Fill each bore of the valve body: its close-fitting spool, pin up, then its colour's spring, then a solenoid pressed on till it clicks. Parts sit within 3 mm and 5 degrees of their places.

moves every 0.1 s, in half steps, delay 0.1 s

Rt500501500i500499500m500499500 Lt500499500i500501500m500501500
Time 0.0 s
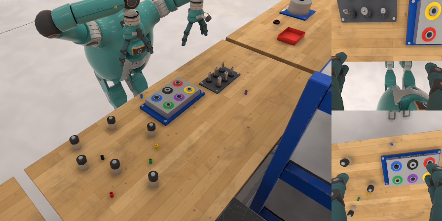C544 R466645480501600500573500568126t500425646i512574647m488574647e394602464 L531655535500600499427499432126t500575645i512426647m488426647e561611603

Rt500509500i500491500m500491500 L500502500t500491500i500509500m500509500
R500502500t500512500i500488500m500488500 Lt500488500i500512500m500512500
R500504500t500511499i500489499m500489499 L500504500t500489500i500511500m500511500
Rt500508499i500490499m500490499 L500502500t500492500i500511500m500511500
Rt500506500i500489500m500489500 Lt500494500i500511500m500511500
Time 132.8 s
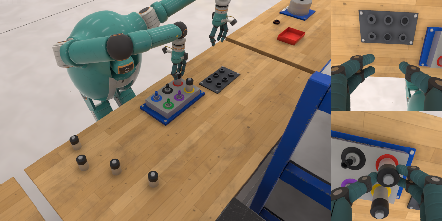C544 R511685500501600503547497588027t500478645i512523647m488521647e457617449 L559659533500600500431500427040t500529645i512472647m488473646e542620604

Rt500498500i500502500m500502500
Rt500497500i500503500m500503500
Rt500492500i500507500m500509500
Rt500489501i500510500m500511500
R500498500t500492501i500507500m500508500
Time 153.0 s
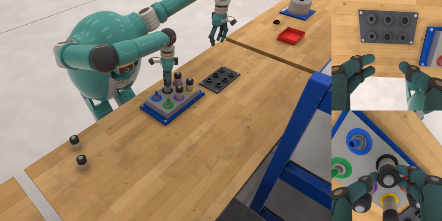C544 R499685487500600503497497600025t500479644i512522646m488521646e445619433 L559659533500600500431500427040t500529645i512472647m488473646e542620603

R499532499t500536479i500469486
R499532499
hold
hold
R500516500
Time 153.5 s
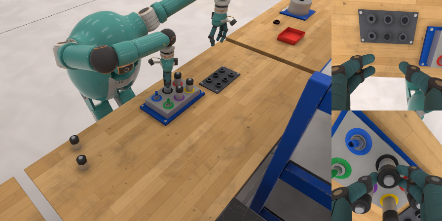C544 R499686487501600504497496600025t500480643i512522646m488521646e446619433 L559659533500600500431500427040t500529645i512472647m488473646e542621603

R500506500
R500500500
R500494500
R500494500
hold
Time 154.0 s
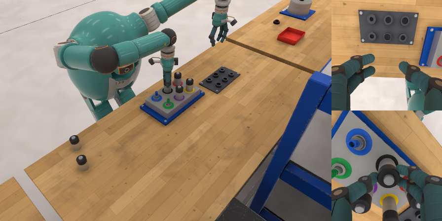C544 R499685487499600503497497600025t500480644i512522646m488521646e446619433 L559659533500600500431500427040t500529645i512472647m488473646e542621603

hold
R500498500t500520492i500483495m500484495
R500500500t500500499i500499500m500499500
Rt500499500i500501500m500501500
Rt500498500i500502500m500502500
Rt500498500i500503500m500503500
Rt500492501i500508500m500509500
Rt500489501i500510500m500512500
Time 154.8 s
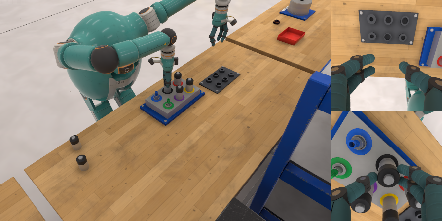C544 R499685487500600503497497600032t500476644i512526647m488525647e446619433 L559659533500600500431500427040t500529645i512472647m488473646e542621603

R500498500i500507500m500508500
R500482500i500503500m500503500e497484506
R496462496
R477446481
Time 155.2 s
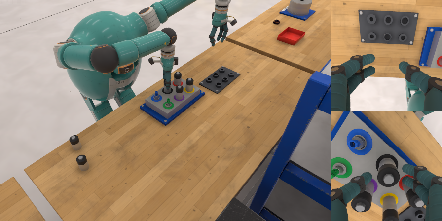C544 R499684487499600503497497600051t500466645i512534647m488534647e445618434 L559659533500600500431500427040t500529645i512472647m488473646e542620603

R453442461
R431458444e428478455
R417484435499500501500e413490444
R413504430e407502444
